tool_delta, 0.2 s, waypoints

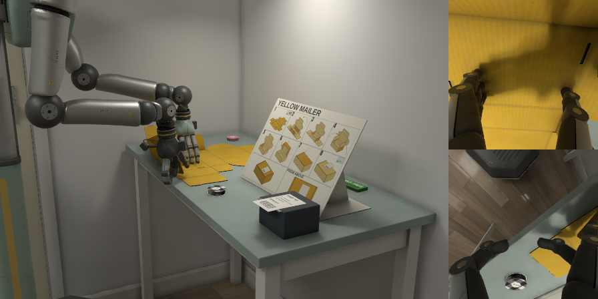R -169 502 1453, 8 100 4, 17 -6 98, 44, tips 0 -32 129, 23 102 130, 0 29 130, -23 103 129. L -155 509 1764, 2 100 0, -43 1 90, 126, tips 0 76 145, 23 -75 146, 0 -74 146, -23 -74 146. Base. Camera 526, 0 27 96, 100 0 0

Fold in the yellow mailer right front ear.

R475529502500500482501t500500500i500502498m500500500r500500500 L504502513499501500492t500492503i500507502m500503501r500501500 B500500500
